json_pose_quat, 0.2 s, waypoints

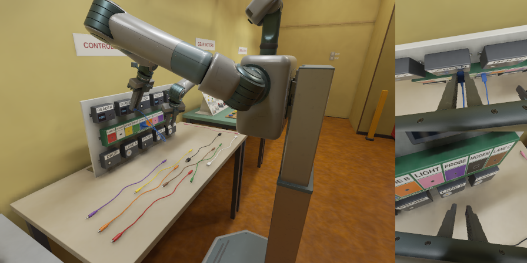R 617 -120 162, 43 -26 -87, -51 -86 0, 23. L 675 102 313, 49 0 -87, 0 -100 0, 17. Base. Camera -108 846 564, 45 -82 -35, -88 -48 1
{"right": {"position": [0.617, -0.120, 0.162], "rotation": [0.070, 0.932, -0.255, 0.249], "gripper": 0.023}, "left": {"position": [0.675, 0.102, 0.313], "rotation": [0.001, -0.967, -0.002, -0.253], "gripper": 0.017}, "base": [0.000, 0.000, 0.000]}

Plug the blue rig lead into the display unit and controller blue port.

{"right": {"position": [0.618, -0.120, 0.161], "rotation": [0.071, 0.932, -0.255, 0.248]}, "left": {"position": [0.689, 0.103, 0.313], "rotation": [0.001, -0.966, -0.002, -0.260], "gripper": 0.000}}
